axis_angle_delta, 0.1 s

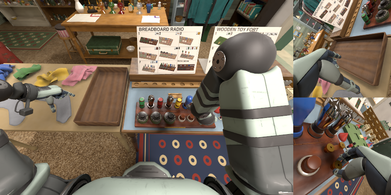R 391 -308 812, 0 0 -100, 44 -90 0, 17, tips 13 24 104, 20 55 105, 5 53 105, -8 34 51. L 402 387 975, 0 0 -100, -86 50 0, 61, tips 12 11 103, 13 -89 104, 5 -36 62, -9 -34 55. Base. Camera 126 9 1396, 59 1 -80, 2 -100 1

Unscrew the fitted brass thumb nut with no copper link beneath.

right position: 0.1 0.0 0.1; rotation: 0.00 -0.02 1.00 21.0; gripper: 0.2; thumb: 0.2 1.7 -0.5; index: -0.2 -1.0 -0.3; middle: 0.0 -0.6 -0.2; ring: 0.0 0.0 -0.2
left position: 0.0 0.0 0.0; rotation: -0.88 0.47 -0.04 0.1; gripper: 6.1; thumb: 0.0 0.0 0.0; index: 0.0 -0.1 0.0; middle: 0.0 0.0 0.0; ring: 0.0 0.0 0.0
base: 0.0 0.0 0.0
